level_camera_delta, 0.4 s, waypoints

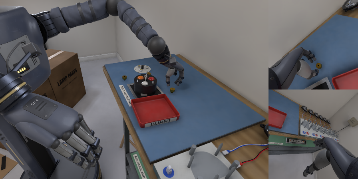R -131 290 195, 0 100 0, 98 0 -18, 96, tips 15 -12 123, 21 106 124, 4 106 125, -13 107 122, -28 104 102. L 194 423 633, 0 100 0, -94 0 -35, 30, tips 15 -24 125, 24 -70 126, 7 -69 125, -10 -40 64, -21 -39 59. Base. Camera 497, 1 59 81, 100 -1 0

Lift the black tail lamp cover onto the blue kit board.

R499500500500500500500 L449437506500569500501t500500500i500500500m500500500r500500502l500500501 B500500500
